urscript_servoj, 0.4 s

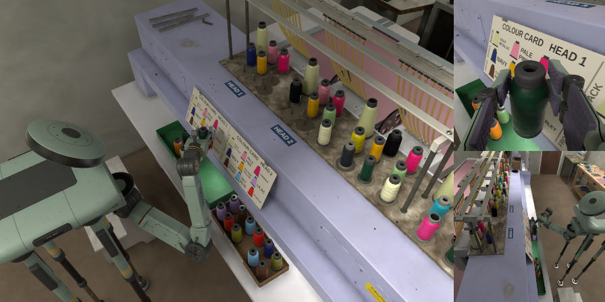R joints 62 65 -27 132 -85 79 11, 633 23 407, 65 72 -26, 74 -67 0, 45. Torso joints 610. Base. Camera 188 -1024 1561, 31 59 -75, 85 -53 -7
servoj([1.0879, 1.1386, -0.4767, 2.3101, -1.4794, 1.3738, 0.1994])
rq_move(159)
set_torso([0.610])
set_base([0.000, 0.000, 0.0000])

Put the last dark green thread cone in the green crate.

servoj([1.1130, 0.8121, -0.6531, 2.4723, -1.5428, 1.3748, 0.0088])
rq_move(212)
set_base([0.000, 0.000, 0.0001])
